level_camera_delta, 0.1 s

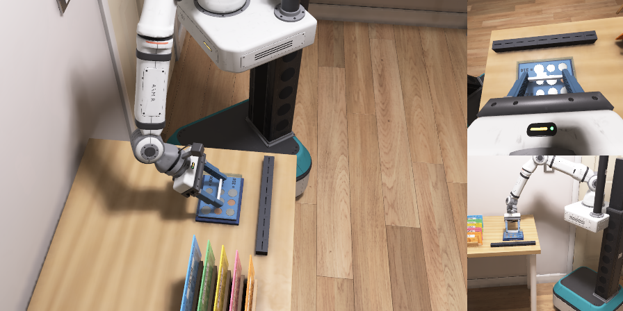R -33 1075 748, 72 69 -8, -11 0 -99, 69. Base. Camera 1123, 0 78 62, 100 0 0

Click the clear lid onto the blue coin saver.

R501507500500500500490
